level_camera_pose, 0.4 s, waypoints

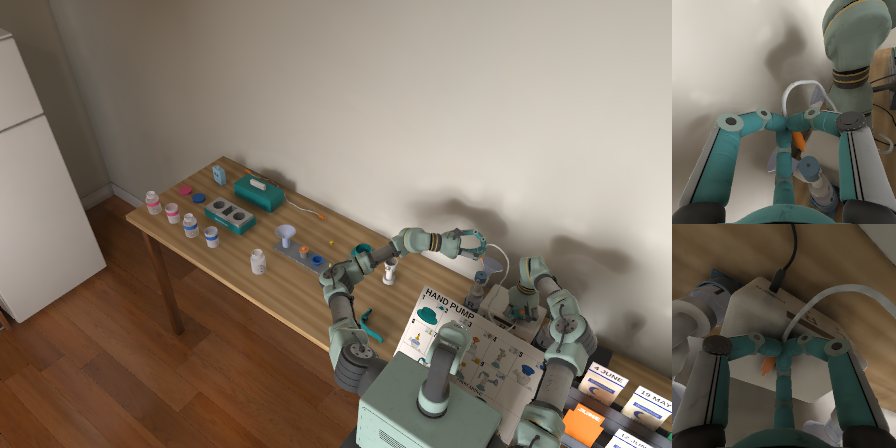R 609 1347 1063, 4 100 6, -79 0 61, 0, tips 0 -12 131, 5 3 135, -5 2 134. L 493 1152 1185, 100 9 -5, -3 -14 -99, 0, tips 0 13 132, 6 -2 134, -4 -3 134. Base. Camera 1468, 1 67 75, 100 -1 0
R652837516504600506421500561000t500500500i500500500m500500500 L623788546600509495497486401000t500500500i500500500m500500500 B500500500

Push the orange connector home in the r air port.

R652838516504600506421500561016t500496502i509505497m490506498 L623788546600509495497486401006t500488492i480509483m518511482
